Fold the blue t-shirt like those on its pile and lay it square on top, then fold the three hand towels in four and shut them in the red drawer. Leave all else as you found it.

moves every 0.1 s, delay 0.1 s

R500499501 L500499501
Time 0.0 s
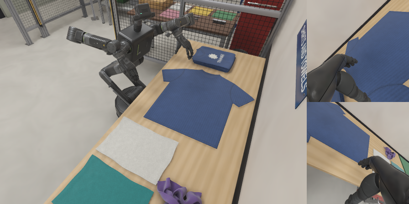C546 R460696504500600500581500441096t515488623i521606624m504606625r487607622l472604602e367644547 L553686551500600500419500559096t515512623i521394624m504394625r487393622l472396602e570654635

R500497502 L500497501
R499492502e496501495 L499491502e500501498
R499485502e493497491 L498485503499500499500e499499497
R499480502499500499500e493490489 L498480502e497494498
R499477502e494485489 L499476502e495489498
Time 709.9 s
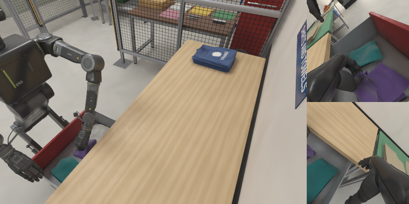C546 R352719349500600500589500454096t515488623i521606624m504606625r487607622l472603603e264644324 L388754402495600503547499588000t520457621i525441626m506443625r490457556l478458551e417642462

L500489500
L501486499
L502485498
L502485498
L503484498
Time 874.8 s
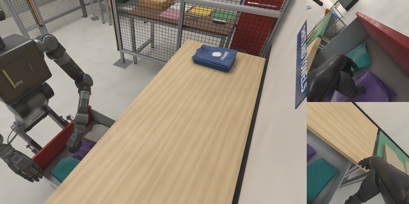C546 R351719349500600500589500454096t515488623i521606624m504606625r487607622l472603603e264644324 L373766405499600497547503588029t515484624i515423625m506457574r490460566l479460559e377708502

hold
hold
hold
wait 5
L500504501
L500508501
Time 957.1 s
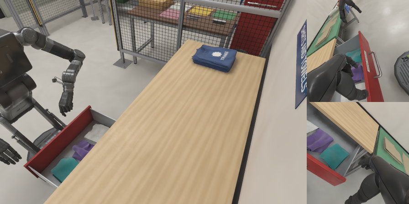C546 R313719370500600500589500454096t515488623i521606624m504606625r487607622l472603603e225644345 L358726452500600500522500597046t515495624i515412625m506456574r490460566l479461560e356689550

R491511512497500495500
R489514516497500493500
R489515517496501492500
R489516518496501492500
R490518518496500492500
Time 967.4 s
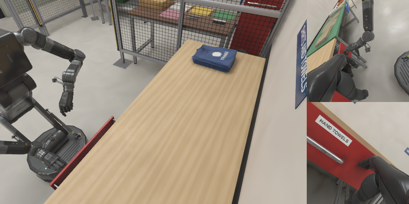C546 R364772374557577470567436464096t515488623i521601626m504606626r487607621l472603603e267698374 L358726452500600500522500597046t515495624i515412625m506456574r490460566l479461560e356689550

R516499492e514497502
R515499493e514497502
R515498493m501505499e513498502
R514498493
R513498493
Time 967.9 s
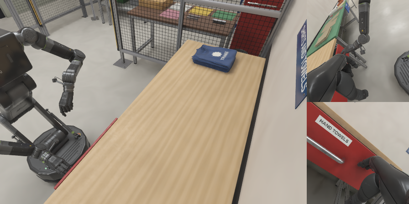C546 R372772370557577470567436464096t515488623i521601626m504606625r487607621l472603603e274698376 L359726452500600500522500597046t515495624i515412625m506456574r490460566l479461560e356689550

R512499494
R508499496m500506499
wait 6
Rm500504499
R501499500
R503499499
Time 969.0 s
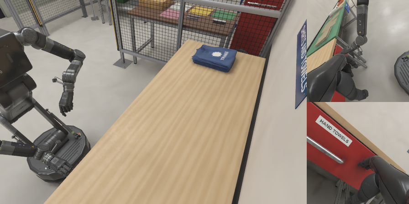C546 R376772368557577470568436464096t515488623i521601626m504607625r487607621l472603603e277697377 L359726452500600500522500597046t515495624i515412625m506456574r490460566l479461560e356689550

R504499498
R504499498
R505499497
R505499497
R505499497
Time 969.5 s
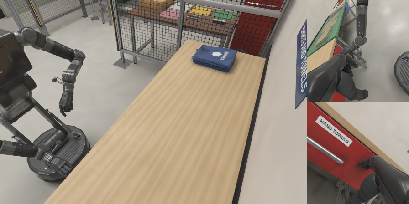C546 R377772368557576470567436464096t515488623i521601626m504606625r487607621l472603603e278697378 L359726452500600500522500597046t515495624i515412625m506456574r490460566l479461560e356689550

R505499498
R505499497
R505499497
R505499497
R505499498m500503500
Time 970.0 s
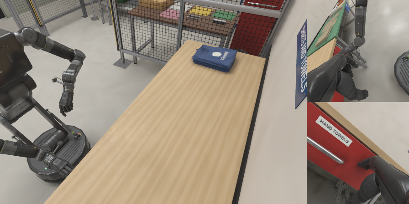C546 R380772366557577470567436464096t515488623i521602626m504608625r487607621l472603603e281697379 L359726452500600500522500597046t515495624i515412625m506456574r490460566l479461560e356689550

R504499498m500499500
R504499498m500496501
R504499498
R504500498
R504500497
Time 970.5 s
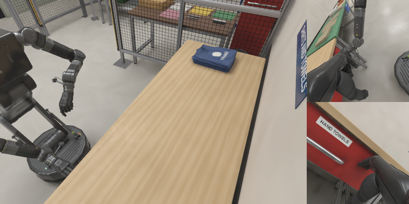C546 R382772365557577470567436464096t515488623i521602626m504606625r487607621l472603603e283697380 L359726452500600500522500597046t515495624i515412625m506456574r490460566l479461560e356689550

R505500496
R506500496r500501501
R500500500500500500500m499505499
Ri500506498m499506499r500503500
Ri500505498m500506499r500503499
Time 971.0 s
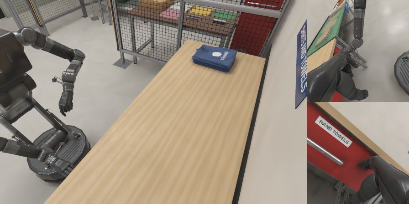C546 R383772365558575469566434464096t515488623i521601626m504603626r487605622l472603603e284697382 L358726452500600500522500597046t515495624i515412625m506456574r490460566l479461560e356689550

Rr500502499
Ri500502499m500505500
hold
Rm500505500
hold
Rm500506499
hold
Rm500507499
hold
Rm501507499
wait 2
Rm501508499
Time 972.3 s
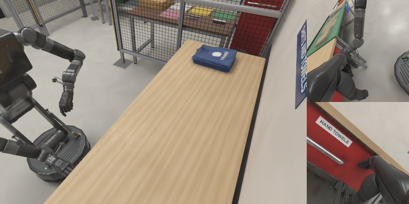C546 R383772365558576469567435464096t515488623i521602625m504605625r487607621l472603603e284697381 L358726452500600500522500597046t515495624i515412625m506456574r490460566l479461560e356689550

hold
hold
Rr500499500
hold
hold
Rm500509498
hold
hold
hold
R502499498
hold
hold
Rm500509499
hold
hold
Rm500510498
hold
hold
hold
hold
hold
Rm500510498
hold
hold
hold
Rm500511498
hold
hold
hold
hold
hold
hold
hold
hold
hold
hold
Rm500511497
hold
hold
hold
Rm500511498
hold
hold
hold
hold
hold
hold
hold
hold
Rm500511499
hold
hold
Rm500511498
hold
hold
Rm500511497
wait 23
Rm499511497
hold
hold
hold
hold
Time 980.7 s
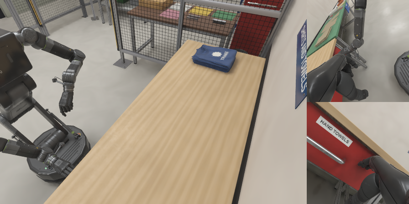C546 R383772365557576469567435464096t515488623i521604625m504607625r487607621l472603603e284697381 L358726452500600500522500597046t515495624i515412625m506456574r490460566l479461560e356689550

hold
Rm500511498
hold
hold
hold
Rm500511498
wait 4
R494498502500500501500 Lt500503500i500497501
R486498506 Lt500509500i500491501
R480499509501500501500m500506499 Lt500514500i500487500
R478499511501500501500m500494501 Lt500514499i501487498
R476498512m500490502 Li500492498
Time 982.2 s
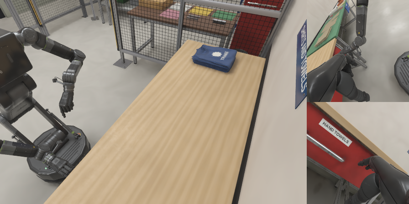C546 R377772368556577470568436464096t515488623i521604625m504617623r487607621l472603603e278697378 L359726452499600500522500597063t515506624i515400625m506456574r490460566l479461560e356689550

R476497512500500501500 Lt500504499i500496499
R475496512501500502500m500495501
R476495511502499502500e481496488
R476493511502499503500e482494487
R476491511502500504500e481493487
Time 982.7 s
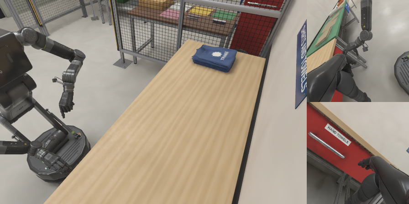C546 R364770374554579471570439463096t515488623i521604625m504606625r487607621l472603603e267697373 L359726452500600500522500597071t515512623i515395624m506456574r490460566l479461560e356689550

R477488510502500504500
R477485509502500504500
R478483508502500504500
R479482507502500504500
R481481506502500503500
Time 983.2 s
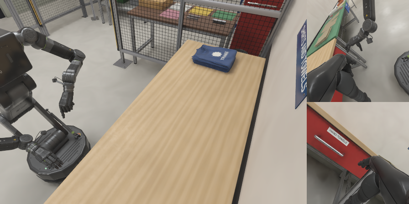C546 R351763379548584474574445461096t515488623i521604625m504606625r487607621l472603603e256693366 L359726452500600500522500597071t515512623i515395624m506456574r490460566l479461560e356689550

R482481506502500503500
R483482505502500503500e489487488
R485483504502500503500
R492489502
hold
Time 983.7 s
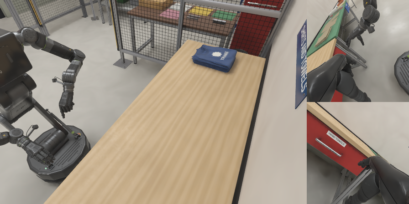C546 R342754382543587477577451459096t515488623i521604625m504606625r487607621l472603603e249686360 L358726452500600500522500597071t515512623i515395624m506456574r490460566l479461560e356689550

hold
hold
hold
R500500500 L500499500
hold
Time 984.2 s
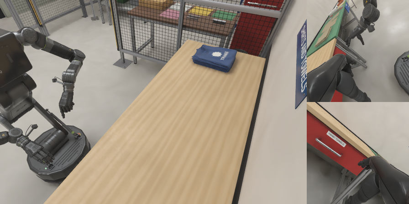C546 R342754382543587477577451459096t515488623i521604625m504606625r487607621l472603603e248686359 L359726452500600500522500597071t515512623i515395624m506456574r490460566l479461560e356689550

hold
hold
hold
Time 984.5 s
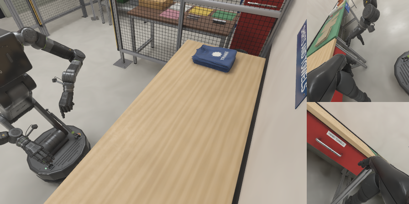C546 R342754382543587477577451459096t515488623i521604625m504606625r487607621l472603603e248686359 L358726452500600500522500597071t515512623i515395624m506456574r490460566l479461560e356689550

hold
hold
hold
hold
hold
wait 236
done
